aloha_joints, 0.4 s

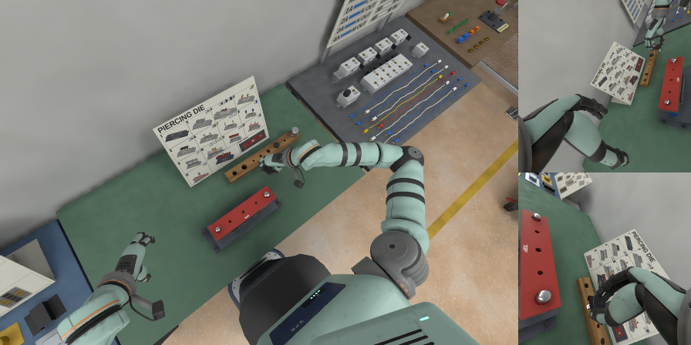R joints 44 71 -45 123 81 -69 47, 436 -206 1054, 1 -1 -100, 83 56 0, 21, tips 12 22 105, 20 56 105, 6 55 105. L joints 87 96 -64 133 114 -70 52, 380 223 1229, 0 0 -100, -87 50 0, 66, tips 12 0 104, 20 -79 105, 5 -79 105. Torso joints 358. Base. Camera 244 64 1844, 24 -27 -93, -60 -80 8
[1.523, 1.677, -1.124, 2.318, 1.990, -1.217, 0.907, 0.82, 0.012, 0.000, 0.104, 0.020, -0.079, 0.105, 0.005, -0.079, 0.105, 0.776, 1.235, -0.792, 2.143, 1.411, -1.202, 0.824, 0.26, 0.012, 0.022, 0.105, 0.020, 0.056, 0.105, 0.006, 0.055, 0.105, 0.358, 0.000, 0.000, 0.000]

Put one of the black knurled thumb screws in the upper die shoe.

[1.523, 1.678, -1.124, 2.318, 1.989, -1.216, 0.907, 0.81, 0.012, 0.000, 0.104, 0.020, -0.079, 0.105, 0.005, -0.079, 0.105, 0.811, 1.062, -0.897, 2.273, 1.262, -1.341, 1.040, 0.07, 0.014, 0.029, 0.103, 0.020, 0.053, 0.104, 0.006, 0.051, 0.104, 0.357, 0.000, 0.000, 0.000]
